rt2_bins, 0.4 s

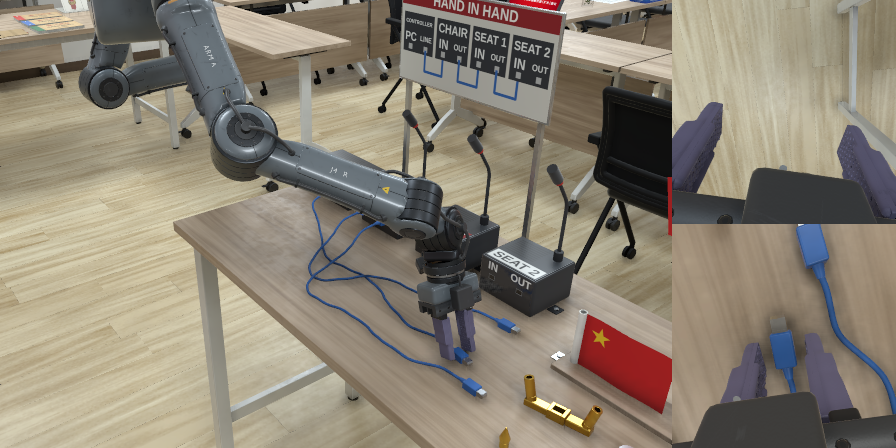R 388 -659 19, 6 -34 -94, -99 -16 -1, 34. L 249 350 105, 18 0 -98, 0 -100 0, 94. Camera -133 -1447 740, 32 83 -46, 93 -36 0

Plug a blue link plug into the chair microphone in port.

0 128 128 128 128 128 128 255 128 128 128 128 128 128 0
